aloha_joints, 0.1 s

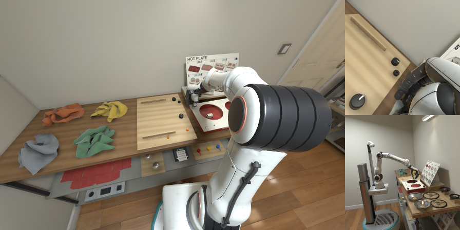R joints 12 7 108 20 41 -61, 641 -42 92, 1 -1 -100, 95 30 0, 26, tips 21 42 177, 34 89 178, 9 89 178, -14 57 94, -30 55 85. Torso joints 432. Base. Head -5 45. Camera 22 149 621, 70 -6 -71, -9 -100 0
[0.216, 0.114, 1.888, 0.342, 0.721, -1.061, 0.19, 0.021, 0.042, 0.177, 0.034, 0.089, 0.178, 0.009, 0.089, 0.178, -0.014, 0.057, 0.094, -0.030, 0.055, 0.085, 0.432, 0.000, 0.000, 0.000, -0.087, 0.787]

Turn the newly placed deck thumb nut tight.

[0.262, 0.115, 1.888, 0.370, 0.746, -1.132, 0.18, 0.022, 0.044, 0.177, 0.034, 0.090, 0.178, 0.009, 0.089, 0.178, -0.015, 0.058, 0.093, -0.030, 0.055, 0.085, 0.432, 0.000, 0.000, 0.000, -0.087, 0.784]
